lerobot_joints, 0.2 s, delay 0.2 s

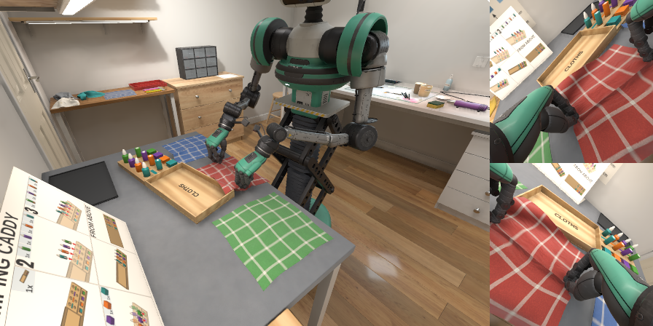R joints -3 27 -26 121 0 -70 39, 405 -139 15, 1 4 -100, 100 -2 1, 0, tips 14 38 124, 22 46 124, 6 49 124, -10 40 58, -22 41 53. L joints 4 13 -26 111 6 -67 14, 438 61 16, 0 -5 -100, -96 29 -1, 0, tips 13 -42 124, 21 -46 124, 6 -51 125, -10 -40 59, -21 -40 54. Torso joints 298. Base. Camera 882 557 512, -57 -63 -52, -74 68 -2
{"right_j1.pos": -2.6, "right_j2.pos": 26.9, "right_j3.pos": -26.1, "right_j4.pos": 120.8, "right_j5.pos": 0.0, "right_j6.pos": -69.5, "right_j7.pos": 39.3, "right_grip.pos": 0, "right_thumb_x.pos": 13.9, "right_thumb_y.pos": 38.1, "right_thumb_z.pos": 123.5, "right_index_x.pos": 21.7, "right_index_y.pos": 45.9, "right_index_z.pos": 124.2, "right_middle_x.pos": 5.9, "right_middle_y.pos": 48.8, "right_middle_z.pos": 124.3, "right_ring_x.pos": -9.9, "right_ring_y.pos": 40.4, "right_ring_z.pos": 58.1, "right_little_x.pos": -21.6, "right_little_y.pos": 40.7, "right_little_z.pos": 52.6, "left_j1.pos": 4.4, "left_j2.pos": 12.7, "left_j3.pos": -26.4, "left_j4.pos": 110.6, "left_j5.pos": 5.8, "left_j6.pos": -67.4, "left_j7.pos": 14.5, "left_grip.pos": 0, "left_thumb_x.pos": 12.7, "left_thumb_y.pos": -41.9, "left_thumb_z.pos": 124.5, "left_index_x.pos": 20.8, "left_index_y.pos": -46.5, "left_index_z.pos": 124.2, "left_middle_x.pos": 6.0, "left_middle_y.pos": -50.8, "left_middle_z.pos": 125.0, "left_ring_x.pos": -9.7, "left_ring_y.pos": -40.2, "left_ring_z.pos": 59.0, "left_little_x.pos": -21.0, "left_little_y.pos": -39.7, "left_little_z.pos": 53.7, "t1.pos": 298.3, "forward.pos": 0.0, "left.pos": 0.0, "turn_left.pos": 0.0}

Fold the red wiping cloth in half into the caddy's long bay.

{"right_j1.pos": -2.6, "right_j2.pos": 26.9, "right_j3.pos": -26.1, "right_j4.pos": 120.3, "right_j5.pos": 0.0, "right_j6.pos": -69.3, "right_j7.pos": 39.2, "right_grip.pos": 0, "right_thumb_x.pos": 17.9, "right_thumb_y.pos": 64.9, "right_thumb_z.pos": 111.7, "right_index_x.pos": 19.0, "right_index_y.pos": 33.4, "right_index_z.pos": 117.9, "right_middle_x.pos": 4.6, "right_middle_y.pos": 37.5, "right_middle_z.pos": 117.7, "right_ring_x.pos": -9.9, "right_ring_y.pos": 41.4, "right_ring_z.pos": 56.1, "right_little_x.pos": -21.4, "right_little_y.pos": 41.4, "right_little_z.pos": 51.8, "left_j1.pos": 4.5, "left_j2.pos": 12.7, "left_j3.pos": -26.4, "left_j4.pos": 110.3, "left_j5.pos": 5.8, "left_j6.pos": -67.3, "left_j7.pos": 14.4, "left_grip.pos": 0, "left_thumb_x.pos": 18.7, "left_thumb_y.pos": -71.4, "left_thumb_z.pos": 109.5, "left_index_x.pos": 19.3, "left_index_y.pos": -35.1, "left_index_z.pos": 118.4, "left_middle_x.pos": 4.8, "left_middle_y.pos": -36.9, "left_middle_z.pos": 117.0, "left_ring_x.pos": -9.8, "left_ring_y.pos": -41.1, "left_ring_z.pos": 57.6, "left_little_x.pos": -21.0, "left_little_y.pos": -40.7, "left_little_z.pos": 51.7, "t1.pos": 298.1, "forward.pos": 0.0, "left.pos": 0.1, "turn_left.pos": 0.0}
